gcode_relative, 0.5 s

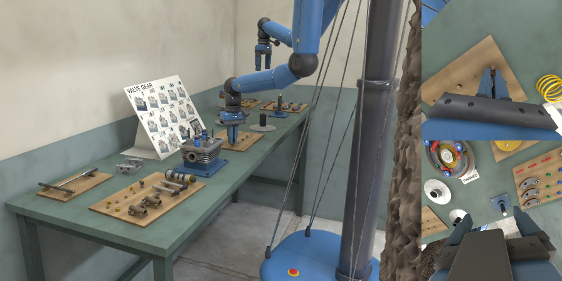R 562 -394 265, 0 0 -100, 0 -100 0, 94. L 372 186 31, 0 0 -100, 54 84 0, 10. Base. Camera -434 1403 484, 57 -76 -30, -80 -60 0

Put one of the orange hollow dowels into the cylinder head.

T2 G91 G1 X-9.1 Y31.9 Z68.9 A-0.3 B0.1 C-13.4 S0.0
